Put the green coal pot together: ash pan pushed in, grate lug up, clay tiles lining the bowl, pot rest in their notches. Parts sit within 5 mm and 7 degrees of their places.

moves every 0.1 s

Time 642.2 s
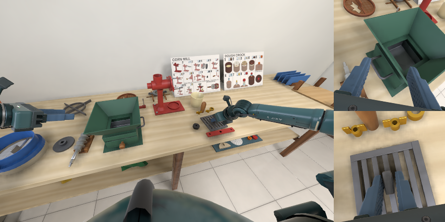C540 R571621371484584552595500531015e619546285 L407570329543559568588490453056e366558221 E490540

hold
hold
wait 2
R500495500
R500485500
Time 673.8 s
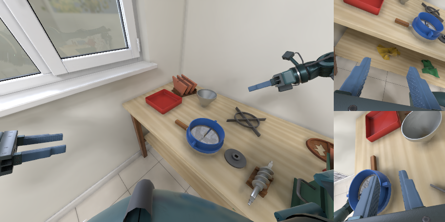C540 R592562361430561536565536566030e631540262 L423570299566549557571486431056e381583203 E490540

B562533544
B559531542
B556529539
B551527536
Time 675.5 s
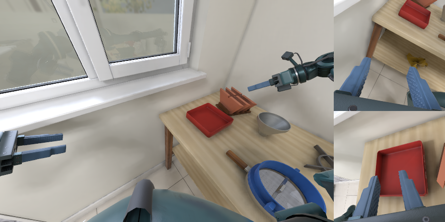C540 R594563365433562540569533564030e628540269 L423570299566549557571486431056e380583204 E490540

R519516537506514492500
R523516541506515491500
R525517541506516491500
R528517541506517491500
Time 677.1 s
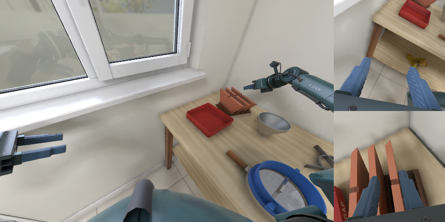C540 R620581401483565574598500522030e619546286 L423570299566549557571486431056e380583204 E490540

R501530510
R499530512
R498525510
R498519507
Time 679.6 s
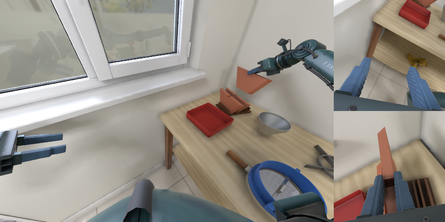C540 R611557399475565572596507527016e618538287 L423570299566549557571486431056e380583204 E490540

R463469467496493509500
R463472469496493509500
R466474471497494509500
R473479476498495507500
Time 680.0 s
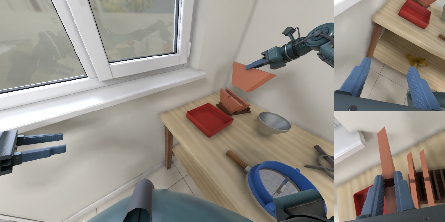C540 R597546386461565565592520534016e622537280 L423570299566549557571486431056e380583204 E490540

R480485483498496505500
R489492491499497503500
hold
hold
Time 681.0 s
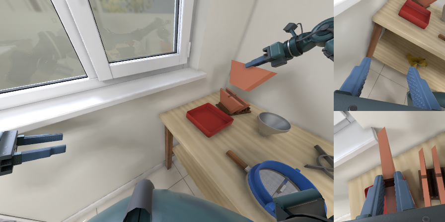C540 R593543383457565563590524537016e623536279 L423570299566549557571486431056e380583204 E490540

hold
B499500497
B499499489
B498497478
B498496466
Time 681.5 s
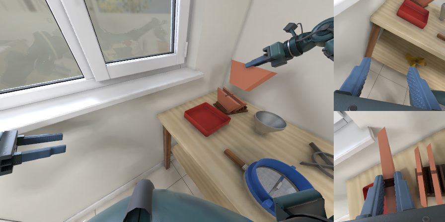C540 R593543383457565563590524537016e623536279 L423570299566549557571486431056e380583204 E490540

R501499499500500501500 B497495455
R501498499 B496494444
B495494436
B495493429
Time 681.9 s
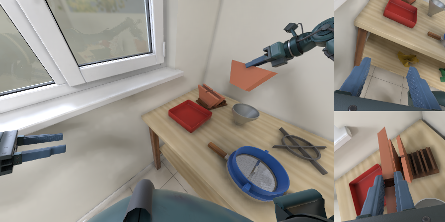C540 R593543383457564563590524537016e623536279 L423570299566549557571486431056e379583204 E490540

B495492424
B494492420
B494492419
B494492419
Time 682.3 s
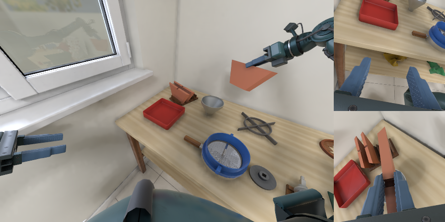C540 R593543383457564563590524537016e623536279 L423570299566550557571486431056e379583204 E490540

B494492421
B495492424
B495493430
B496494438
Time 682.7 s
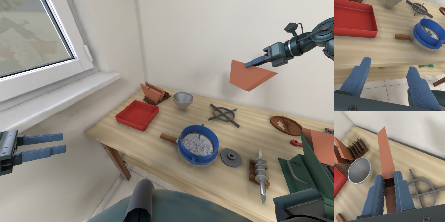C540 R593543383457564563590524537016e623536279 L423570299566550557571486431056e379583204 E490540

B496495447
B497495457
B498496468
B499498479
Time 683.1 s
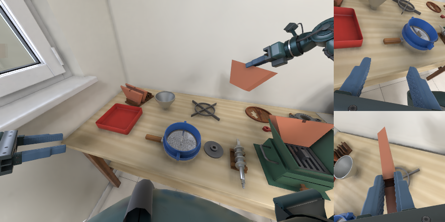C540 R593543383457564563590524537016e623536279 L423570299566550557571486431056e379583204 E490540

B499499490
B500499492
B500498485
B501497472
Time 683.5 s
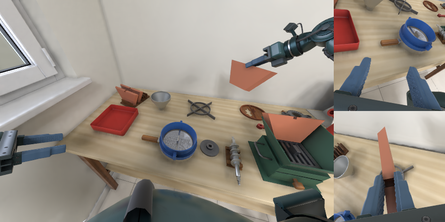C540 R593543383457564563590524537016e623536279 L423570299566549557571486431056e380583204 E490540

B501495460
B501494449
B501492440
B502492432
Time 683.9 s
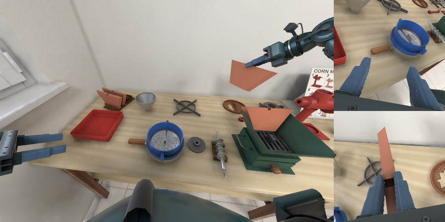C540 R593543383457564563590524537016e623536279 L423570299566549557571486431056e380583204 E490540

B502491426
B502490422
B502490420
B501490419
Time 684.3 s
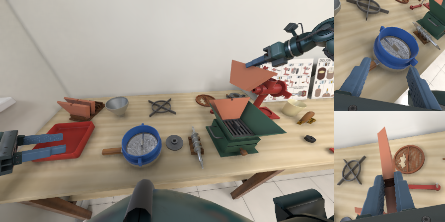C540 R593543383457564563590524537016e625536275 L423570299566549557571485431056e380583208 E490540

B501490419
B502490422
B502491427
B501492434
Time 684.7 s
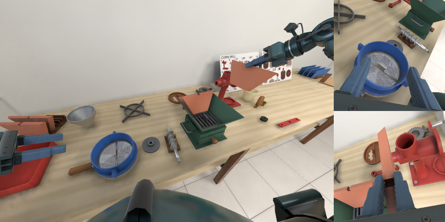C540 R593543383457564563590524537016e623536279 L423570299566550557571486431056e379583204 E490540

B501493442
B501494452
B501495462
B501497474
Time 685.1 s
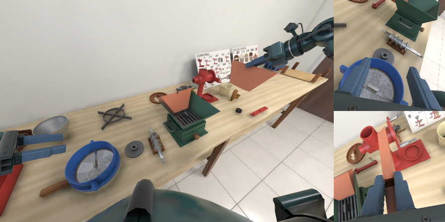C540 R593543383457564563590524537016e623536279 L423570299566550557571486431056e379583204 E490540

B501499486
hold
hold
hold
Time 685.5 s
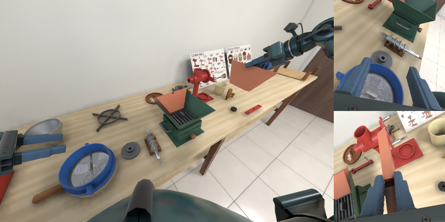C540 R593543383457564563590524537016e623536279 L423570299566549557571486431056e380583204 E490540

hold
hold
R489498499500499503500
R476497498500497505500
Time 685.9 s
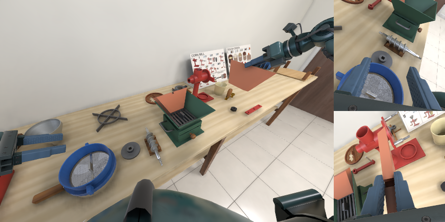C540 R590543383454563563589527538016e623536279 L423570299566549557571486431056e379583204 E490540

R462497497499495507500
R455498497498494508500
R449502496498495509500
R448505495497496508500
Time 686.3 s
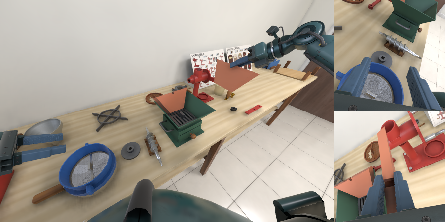C540 R571544381443559557582537543016e622537282 L423570299566549557571486431056e380583204 E490540

R447507494496496507500
R449507494496496506500
R452510494496496506500
R460513494496497506500
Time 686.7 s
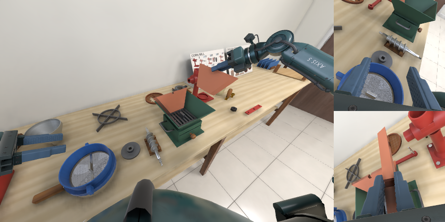C540 R551548379435557551576547545016e619539287 L423570299566549557571486431056e380583204 E490540

R473516496e498503504
R487516498499499502500e501502500
R496509498
hold
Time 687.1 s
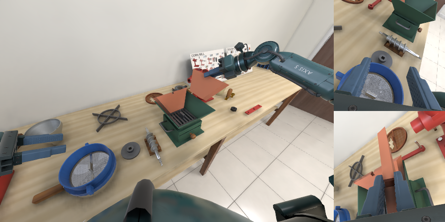C540 R545553378433556549575549545016e618540288 L423570299566549557571486431056e380583204 E490540

hold
hold
R500507497500500501500
R499517495
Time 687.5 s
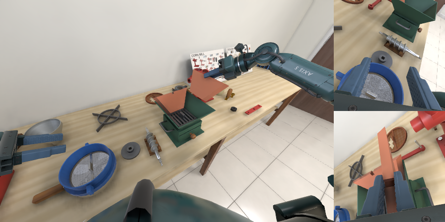C540 R545555378433556549574549545016e618540287 L423570299566549557571486431056e380583204 E490540

R498524494499499501500
R498525496
R496526496
R496526496
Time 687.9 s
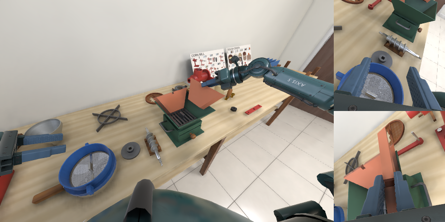C540 R544566376433556548574550545016e619543286 L423570299566549557571486431056e380583204 E490540

R496524497
R495522497
R495517496
R496514496
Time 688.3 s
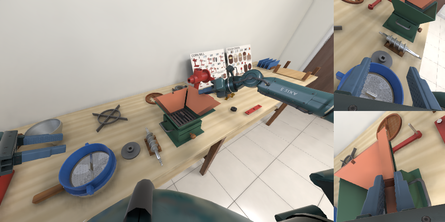C540 R542575375433556548574550545016e619546285 L423570299566549557571486431056e380583204 E490540

R497510498
R498509498
R499506499
R500505499
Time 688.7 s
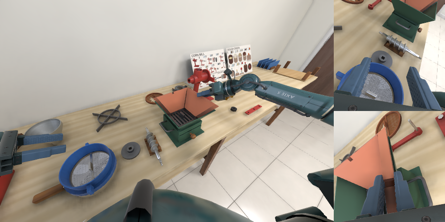C540 R541578374433556548574551544016e619547285 L423570299566549557571486431056e380583204 E490540

hold
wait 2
E502500
E518500
E546500
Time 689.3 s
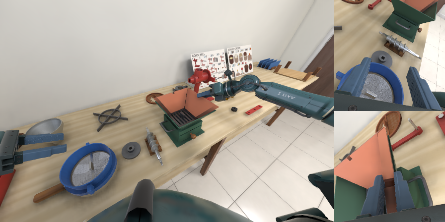C540 R542579373433556549574551544016e620547284 L424570300566549556570486430056e379583206 E491540

E575500
E588500
E578500
hold
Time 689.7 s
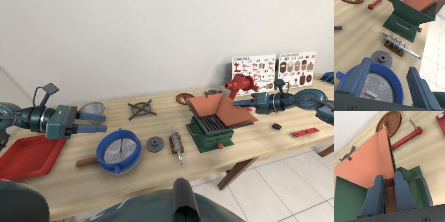C540 R585579352452556567584551518016e631547243 L450570319581549533545486412056e378583244 E509540

hold
hold
hold
hold
hold
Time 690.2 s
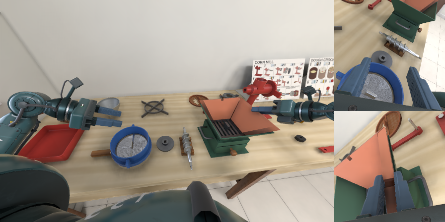C540 R595579345457556571585551511016e632547232 L458570323583549526537486408056e380583254 E514540

hold
R500499500500500500500
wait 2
R501499500
R501500500500500500514
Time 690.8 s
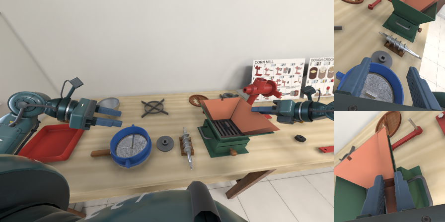C540 R595579345458556571586551511016e632547232 L458570323583549526537486408056e380583254 E514540

hold
hold
hold
R500499499 L499500502
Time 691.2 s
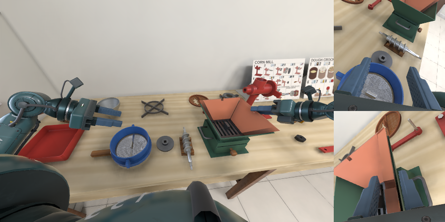C540 R595579345458556571586550511030e632547232 L458570323583549526537486408056e380583254 E514540

R502491496501500500500 L495497511497497498500
R505481494 L491494523494494497497
R506473492 L486492536491491496500
R506470491 L482491544489488495500
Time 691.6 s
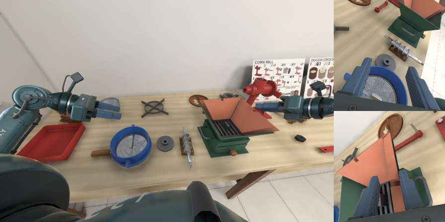C540 R597572343458556571586550511030e632545229 L454568332583549528543477412053e378579259 E514540

R508466495499499499500 L479491549488487494500
R512466501499498498500 L478491550488486494497
R517483514498495497500 L478492551488485494500
R521503525497493496500 L478493550488485494500
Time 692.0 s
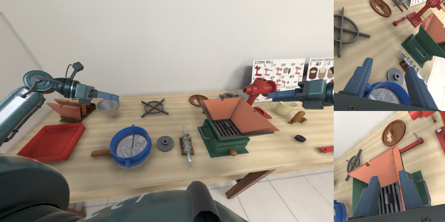C540 R602560343457558569587548514030e632543232 L446565352581547535555459428050e375568269 E514540

R519513526497494497500 L477494550488485495500e499474524
R514511518498496498500 L475495550488484495497e505484526
R508506508 L474496549489484496500e511495529
L474498549489484496500e516502532
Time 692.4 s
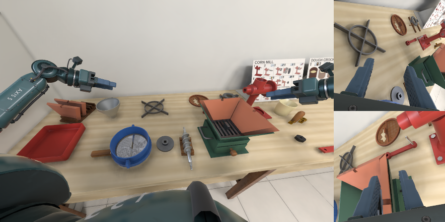C540 R608564351454561564587546518030e630544242 L436563373576549543565444449047e377560280 E514540

L474501548489484497500e519503533
L474503548489483498497e521500534
L474505547489483499500e523497534
L474507545489483499500
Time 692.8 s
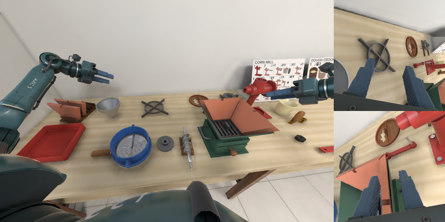C540 R608564351454561564587546518030e630544242 L427564390568554550571436472044e385560294 E514540

L473509544490483501500
L473511542491483502496
L473513538491483503500
L473514532491482504500
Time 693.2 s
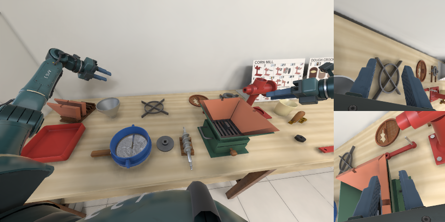C540 R608564351455561565587546518030e630544242 L415568408555562556576435498040e396554307 E514540

L474513525492482505500
L474511518493482506497
L474511512493483507500
L475510507494483508500
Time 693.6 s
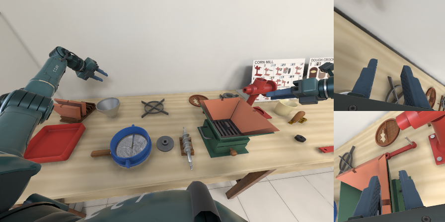C540 R608564351455561565587546518030e630544242 L403573418532573560577443528037e402547313 E514540

L476509503494483509500
L475509499494483509497
L475507495495483509500
L476506492496483509500
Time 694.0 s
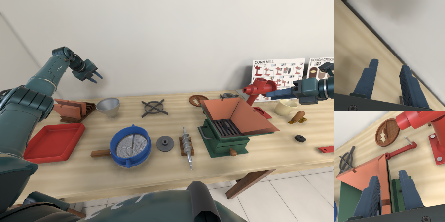C540 R608564351454561564587546518030e630544242 L392576417508580559574456551034e402547312 E514540

L476506489495484510500
L477507487495484510497
L477506485496484510500
L477505483496484510500
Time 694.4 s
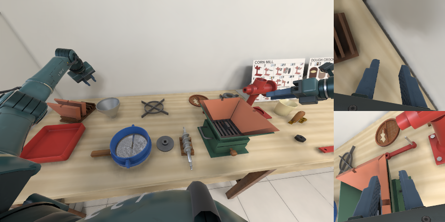C540 R608564351454561564587546518030e630544242 L382579412483583553565469569031e398548309 E514540

L476504481495484510500
L478504480495484510500
L478504478496484511500
L478504477496484511500
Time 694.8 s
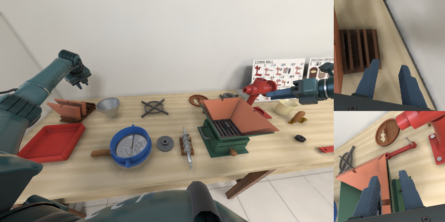C540 R608564351454561564587546518030e630544242 L374580405462582543553481583031e395549307 E514540

L478503475496484511500
L478503474496485511500
L480502474496486511500
L481501475496486510500
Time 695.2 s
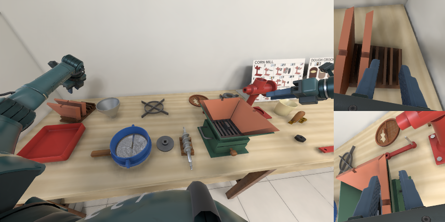C540 R608564351454561564587546518030e630544242 L363581394439575527534494594031e392550304 E514540

L485501479497489508500
L489501484498492506500
L494501491499495504500
L498500497
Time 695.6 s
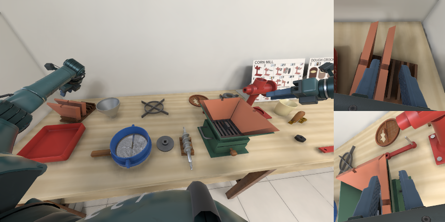C540 R608564351454561564587546518030e630544242 L359582387430569517522499597031e390550303 E514540

hold
L500500500
L500501500
L497507500499500499500
L494514500499501500500
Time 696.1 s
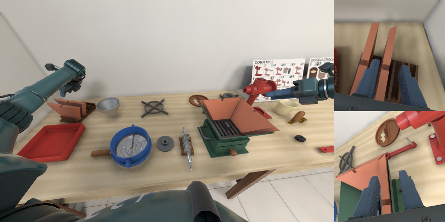C540 R608564351454561565587546518030e630544242 L358582387429569516522499598031e391551303 E514540

L491522501499501500500
L490525502
L491525502
L492522502
